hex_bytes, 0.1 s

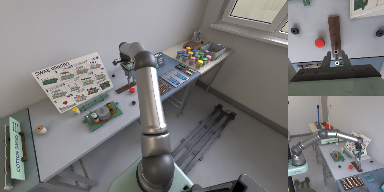R -127 564 743, 0 100 0, -63 0 78, 32. Base. Camera 675, 0 73 68, 100 0 0

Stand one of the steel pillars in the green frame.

7FB7F986D800800800B49800800800
